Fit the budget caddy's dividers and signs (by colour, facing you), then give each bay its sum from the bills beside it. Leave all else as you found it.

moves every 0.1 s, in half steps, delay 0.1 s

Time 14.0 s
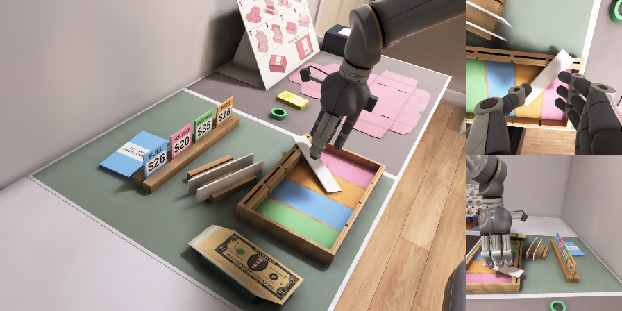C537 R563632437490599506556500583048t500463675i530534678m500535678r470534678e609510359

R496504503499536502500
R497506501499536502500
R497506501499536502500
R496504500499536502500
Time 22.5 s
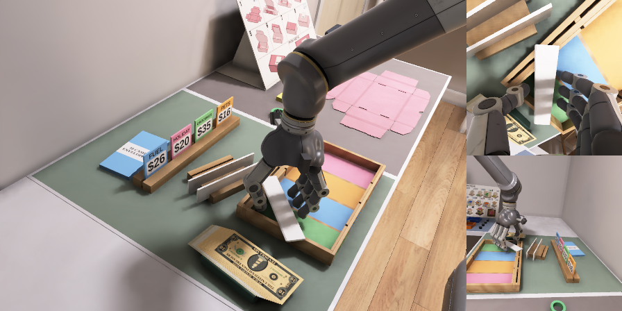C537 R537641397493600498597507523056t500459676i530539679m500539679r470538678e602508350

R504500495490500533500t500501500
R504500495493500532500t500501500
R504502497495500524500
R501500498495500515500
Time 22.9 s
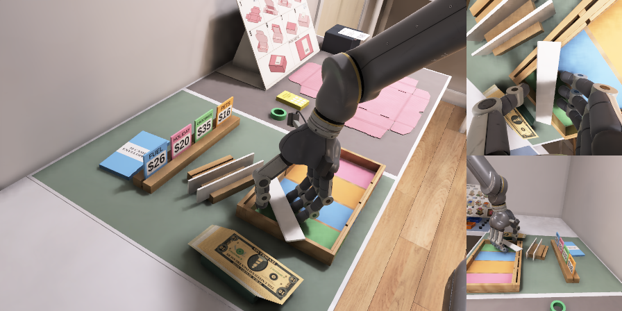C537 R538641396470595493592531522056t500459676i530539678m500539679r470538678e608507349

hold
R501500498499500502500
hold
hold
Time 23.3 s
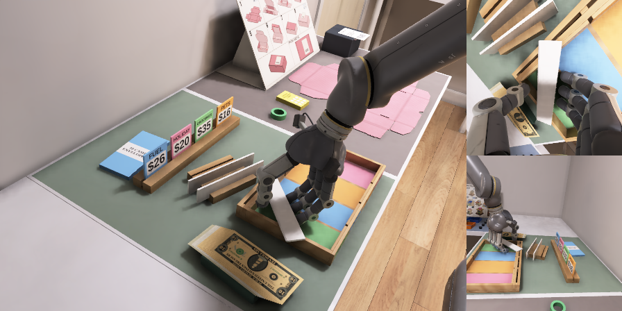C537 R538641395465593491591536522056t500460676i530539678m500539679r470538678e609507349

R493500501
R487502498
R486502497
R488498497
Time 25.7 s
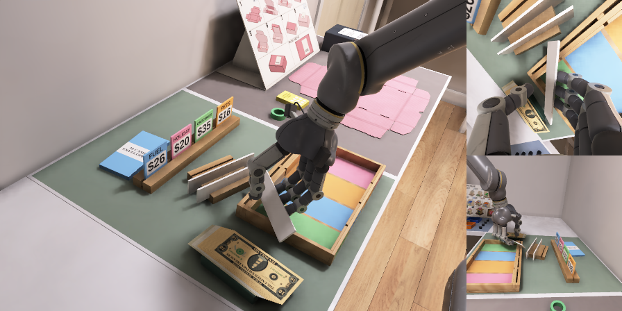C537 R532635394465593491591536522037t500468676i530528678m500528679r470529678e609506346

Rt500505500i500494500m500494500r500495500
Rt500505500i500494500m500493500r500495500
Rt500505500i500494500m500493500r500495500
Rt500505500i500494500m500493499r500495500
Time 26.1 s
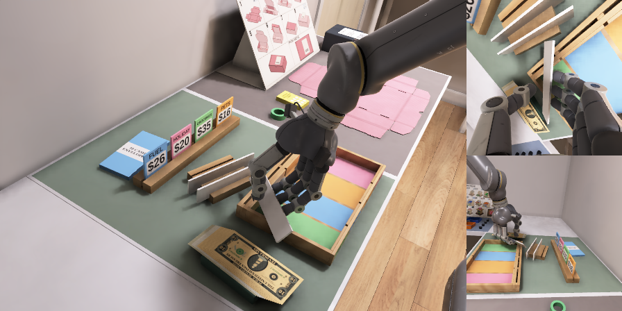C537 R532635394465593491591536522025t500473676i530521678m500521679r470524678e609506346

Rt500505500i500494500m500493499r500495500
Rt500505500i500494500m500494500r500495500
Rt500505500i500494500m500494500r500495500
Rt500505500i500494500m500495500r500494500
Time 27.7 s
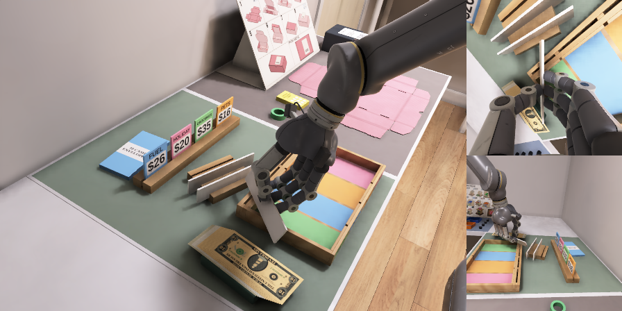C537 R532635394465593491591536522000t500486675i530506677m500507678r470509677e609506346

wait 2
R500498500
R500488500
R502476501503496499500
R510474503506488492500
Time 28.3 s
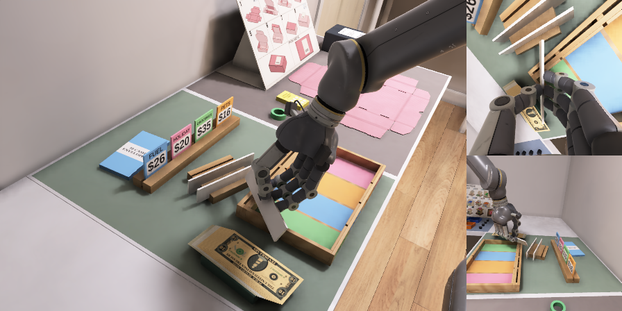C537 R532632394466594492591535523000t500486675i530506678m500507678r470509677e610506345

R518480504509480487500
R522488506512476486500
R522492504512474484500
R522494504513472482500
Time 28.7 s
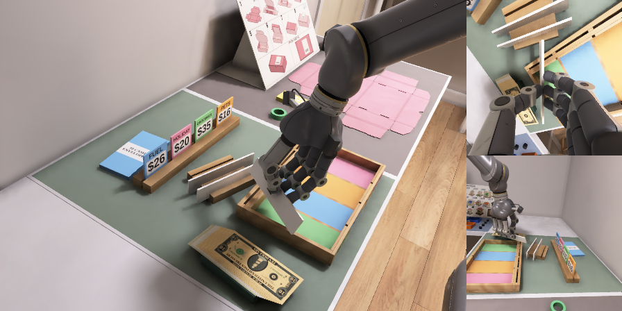C537 R537629395477597495588523541000t500486675i530506678m500507678r470509677e611505342

R526498506513472482500
R530498506511472481500
R530498506511472481500
R527500504513472482500
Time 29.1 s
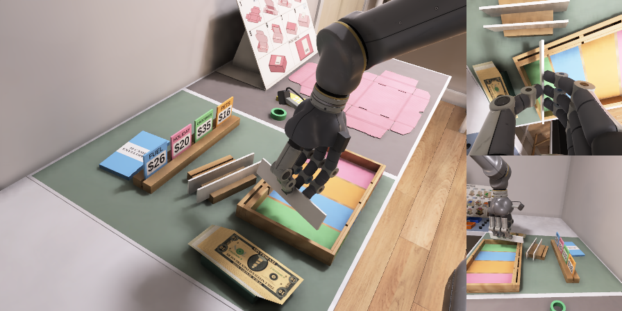C537 R544628397492600501579506561000t500486675i530506678m500507678r470509677e611505341

R525502503513472482500
R525504503513472482500
R523508503512474484500
R517512502509478487500
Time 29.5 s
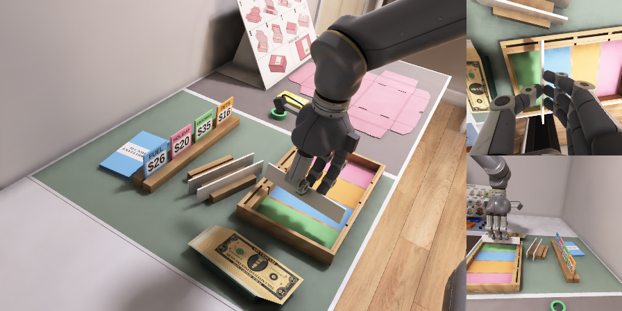C537 R549629398503599510564490576000t500486675i530506678m500507678r470509677e611505340

R510512503507484490500
R504508502
R503502499501498498500
hold
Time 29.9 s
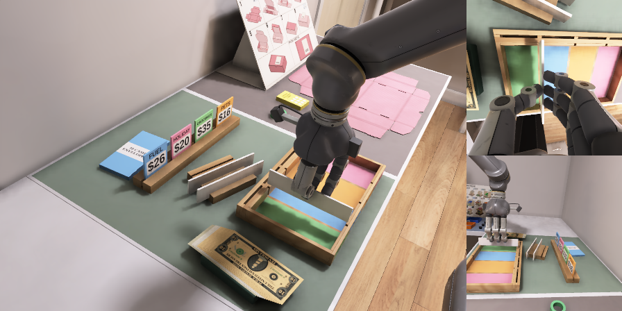C537 R551631398507599514557485581000t500486675i530506678m500507678r470509677e610505340

hold
R500506500
R501512498500502500500
R501514498
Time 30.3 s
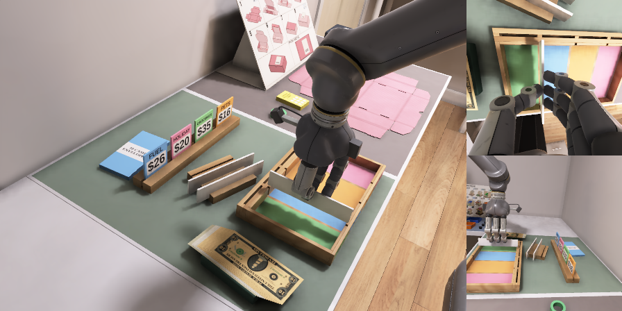C537 R551633398507599514557485580000t500486675i530506678m500507678r470509677e610505341

R500516500
R500522500
R500526500
R500522500
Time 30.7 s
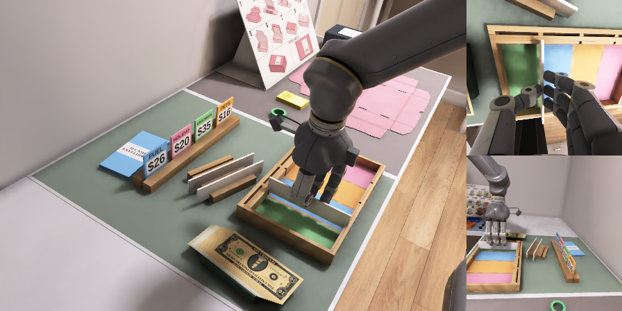C537 R551637398507599514558485580000t500486675i530506678m500507678r470509677e607506343

R500516500
R500510500
hold
hold
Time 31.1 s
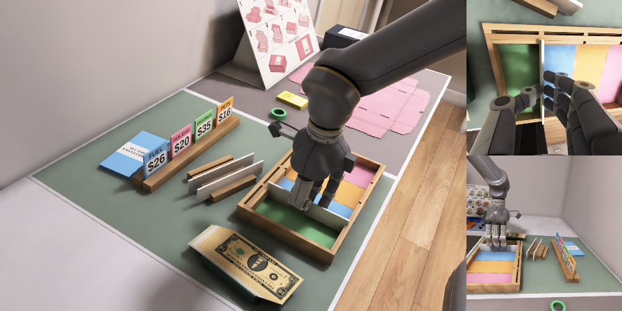C537 R551639398507599514558485580000t500486675i530506678m500507678r470509677e606506345

Rt500512495i500494498m500493497r500495498
Rt500499500i500499500m500499500r500499500
Rt500498500i500501500m500501500r500501500
Rt500497500i500503500m500503500r500503500
Rt500497500i500504500m500504500r500504500
hold
Ri500504500m500504500r500503500
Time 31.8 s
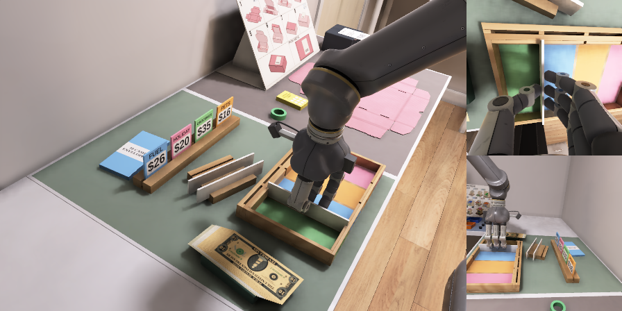C537 R551640398507599514558485580005t500482675i530509678m500510678r470512677e606506345

Rt500501500i500506500m500505500r500503500
hold
R500498500t500501501i500504500r500502501
hold
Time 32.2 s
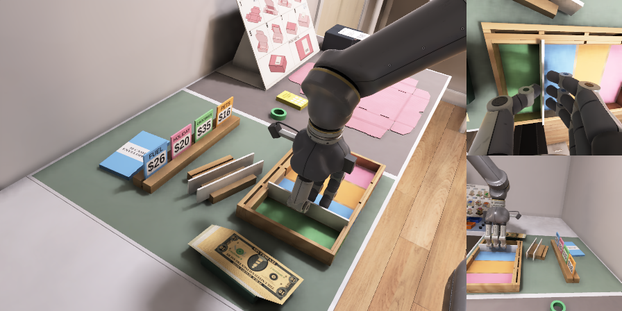C537 R551640398507599514558485580010t500482675i530514678m500515678r470515677e606506345

Ri500501500m500501500
R499488502500498500500i500501500
R499468502498496499500
R488458505498488499500
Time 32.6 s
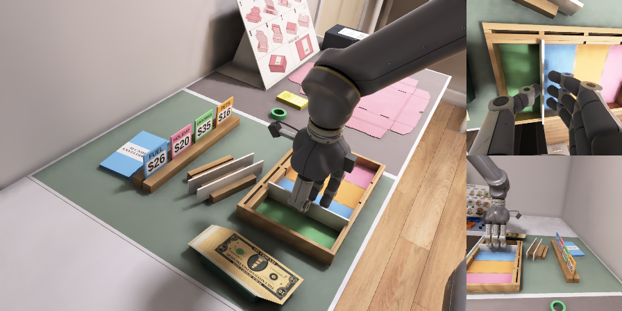C537 R551638398507599514557485581011t500482676i530516678m500516678r470516678e608506343

R467464517498476499500
R457476524496468500500
R463488520494466499500
R470494516496466500500
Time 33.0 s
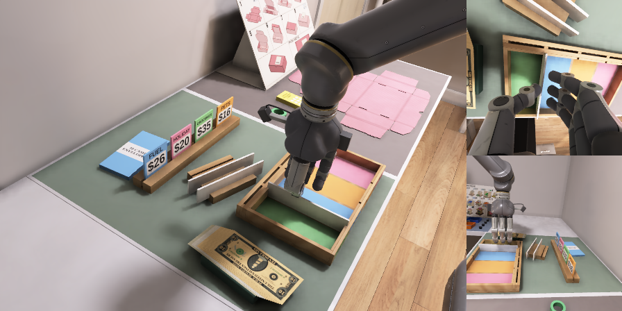C537 R544631402505599512540487591011t500482676i530516678m500516678r470516678e606507345

R470496516496466500500
R466498519496464498500
R461498521496464500500
R458500522496466500500
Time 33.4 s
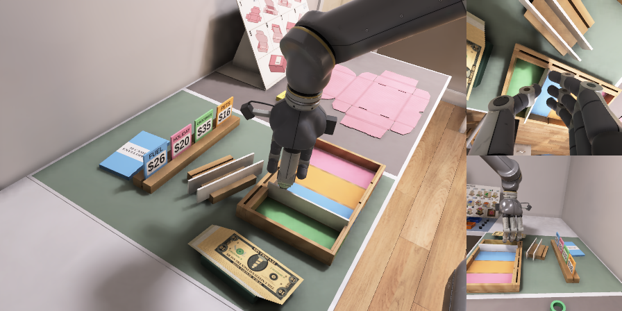C537 R537630406503599510513490599011t500482676i530516678m500516678r470516678e602508351

R457502524496466500500e481516540
R456502525496466500500
R456502525496466500500
R455502523497466501500
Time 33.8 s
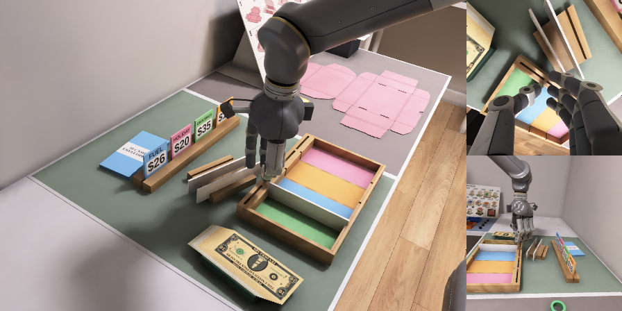C537 R527630411501600506487494599011t500482676i530516678m500516678r470516678e597512360

R459502520497466501500
R463502520496466500500
R466504519496466500500
R466504519496466500500
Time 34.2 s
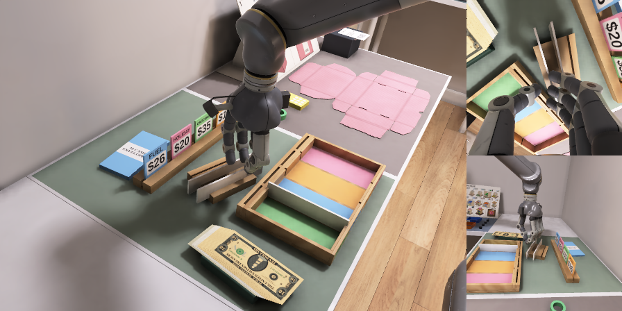C537 R518631416500600503461497592011t500482676i530516678m500516678r470516678e592517367

R467504517496466500500
R466510519497472501500
R463516520497480501500
R471514513500488500500
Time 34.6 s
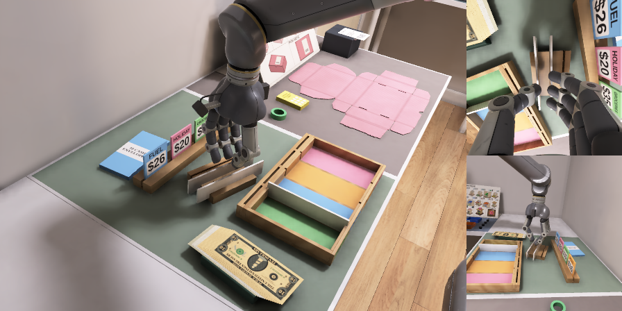C537 R510632420500600500441500580011t500482676i530516678m500516678r470516678e587523374

R487506505
hold
hold
hold
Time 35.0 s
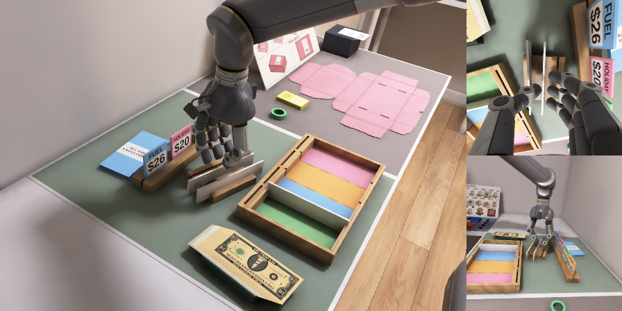C537 R508634421500600500438500578011t500482676i530516678m500516678r470516678e585524375

R499514502500498500500
R499528502
R499532502498498499500
R500526500
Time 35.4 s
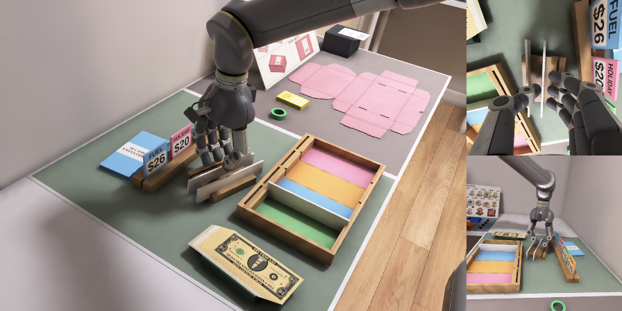C537 R507638421500600500437500578011t500482676i530516678m500516678r470516678e584525377

R500516500
hold
hold
hold
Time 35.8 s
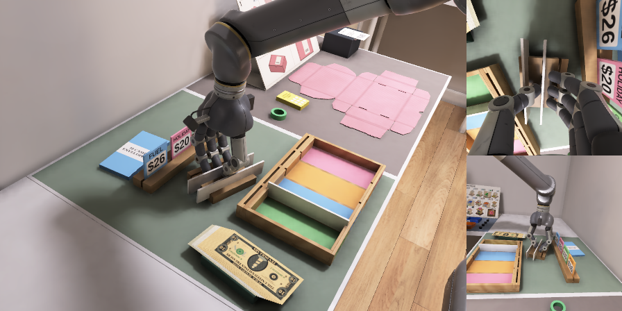C537 R507641421500600500437500577011t500482676i530516678m500516678r470516678e583526378

Rt500506500i500495500m500495500r500495500
hold
Rm500495500r500494500
Rt500500499i500495500m500494500r500494500
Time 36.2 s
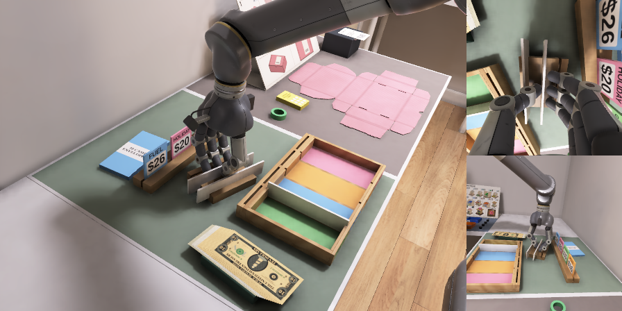C537 R507641421500600500437500577004t500486676i530512678m500513678r470512678e583526378

R502488501500502500500i500495500m500494500r500495500
R502470501500504500500t500502499i500498500m500499499r500499499
R513454502502512501500t500513495i500498498m500497498r500496498
R534448503502522501500t500523490i500494497m500493496r500492496
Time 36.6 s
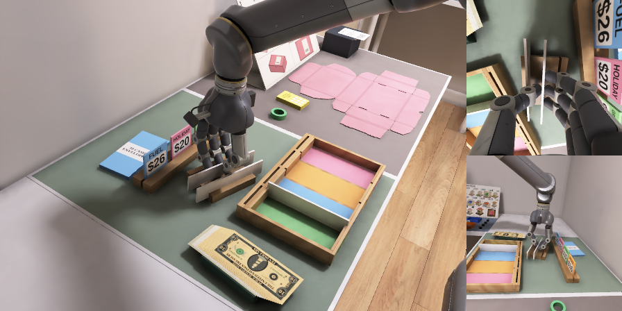C537 R508636421500600500439500579002t500484676i530509678m500509678r470509678e585524375

R550452507502530501500t500528486i500489494m500488494r500487494e541468476
R554470509503534499500t500525487i500487494m500487494
R552484508501534498500
R550490507500534500500
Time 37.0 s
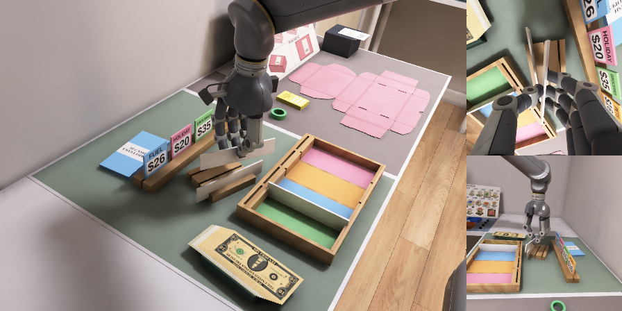C537 R518628423500600502459498591000t500489675i530510678m500510678r470509678e593517369

R557492510503534499500
R564494511503534499500
R567496508503534499500
R573498511503534499500
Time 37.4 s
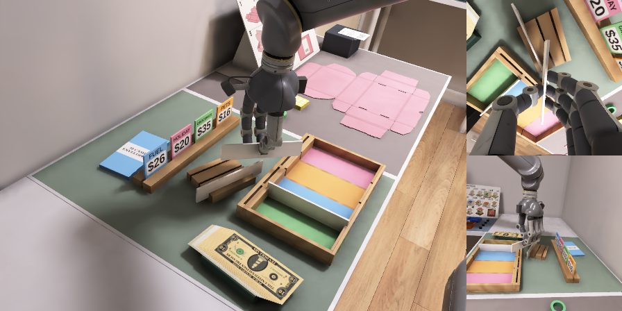C537 R532626425500600504484496599000t500489675i530510678m500510678r470509678e599513364

R574500512503534499500
R574500512503534499500
R571500510503534499500
R566502510503534499500
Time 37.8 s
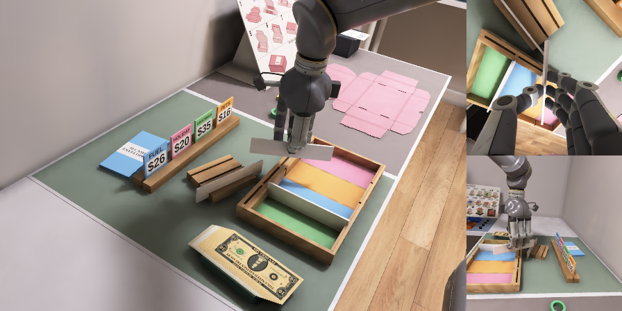C537 R548626428502600506511494599000t500489675i530510678m500510678r470509678e605510358

R560504509503534499500
R555506507503534499500
R554508509503532499500
R558512508500530500500
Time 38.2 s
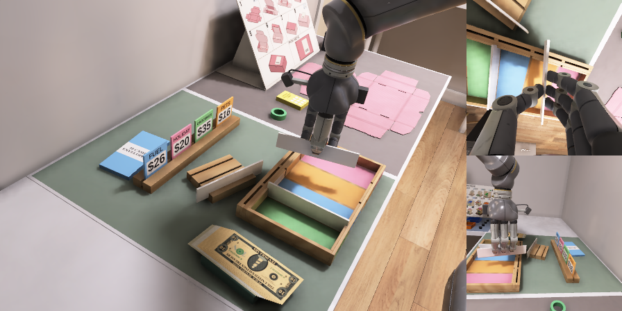C537 R561627429503600507537492593000t500489675i530510678m500510678r470509678e609508355

R554518509500526500500
R539524506503520499500
R523522503503512499500
hold
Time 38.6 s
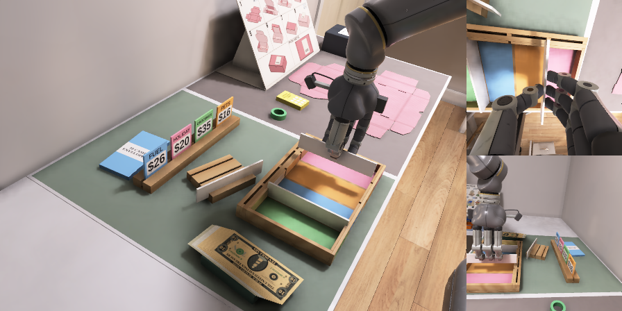C537 R572632431504600507553492584000t500489675i530510678m500510678r470509678e610508355

hold
hold
hold
R500504500501500498500
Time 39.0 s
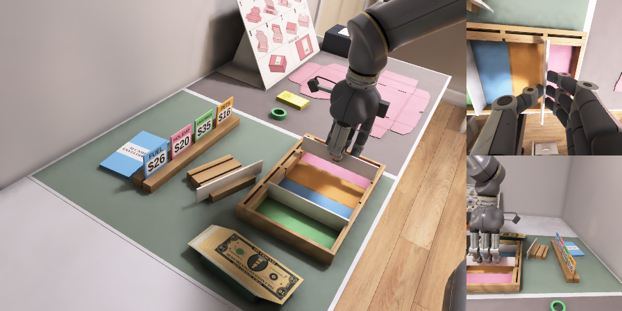C537 R572632431505600508553491584000t500489675i530510678m500510678r470509678e610508355

R499510502502498496500
R500514500
R500518500
R500522500502500501500
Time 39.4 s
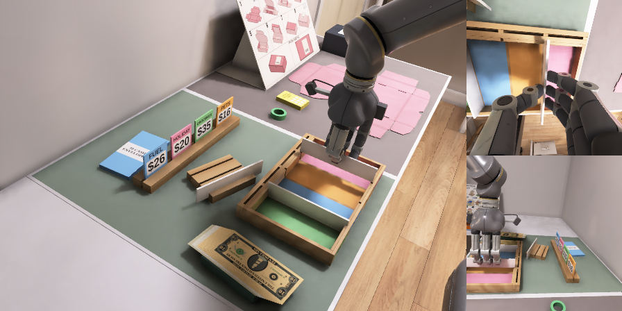C537 R572635431506599508553490584000t500489675i530510678m500510678r470509678e609509356

R500524500
R500522500
R500518500t500523488i500487494r500486494
R500510500
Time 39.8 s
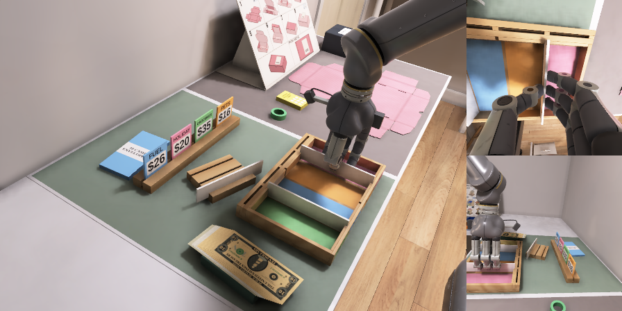C537 R572640431506599509553489584000t500489675i530510678m500510678r470509678e607510359

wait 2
Rt500512495i500493497m500493497r500493497
Rt500499500i500499500m500499500r500499500
Rt500498500i500501500m500501500r500501500
Rt500497500i500503500m500503500r500503500
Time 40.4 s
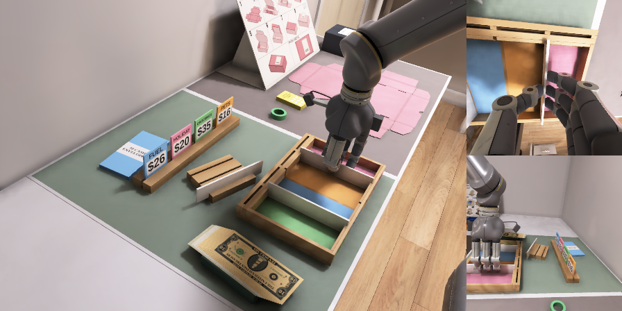C537 R572640431506599509553489584000t500487676i530511678m500510678r470510678e607510359

Rt500497500i500504500m500504500r500504500
Rt500497500i500504500m500504500r500504500
Rm500503500r500504500
Rt500498500m500502500
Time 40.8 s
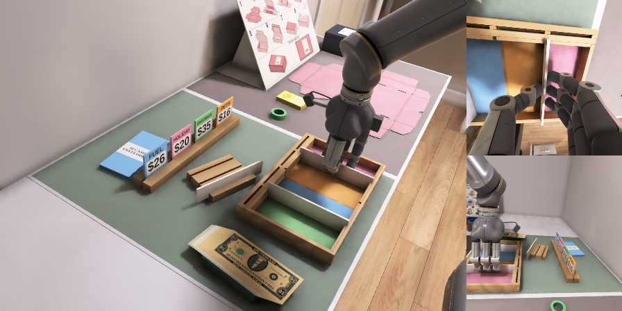C537 R572641431506599509553489584007t500484676i530515678m500514678r470514678e607510359

hold
Rt500499500m500501500
Rt500499500
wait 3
R498488499500498500500
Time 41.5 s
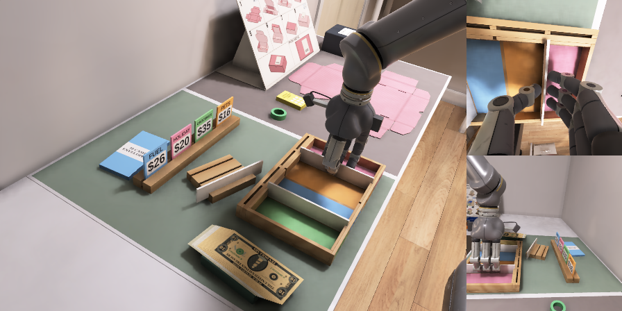C537 R572640431506599509553489584011t500482676i530516678m500516678r470516678e607510359

R498466499500496500500
R488452497498488499500
R470450492496478498500
R456460490496470498500
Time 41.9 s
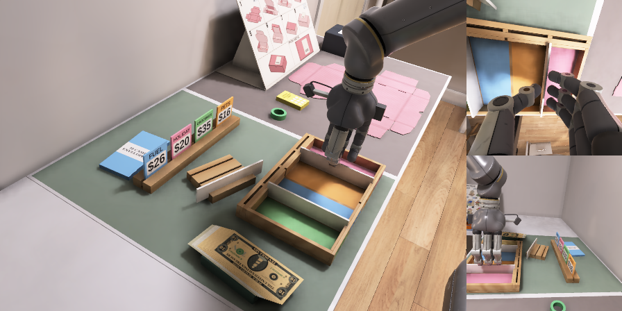C537 R569631430505599509544490589011t500482676i530516678m500516678r470516678e609508355

R451476487497466501500
R452488485497466501500
R453494486496466500500
R451498487496466500500
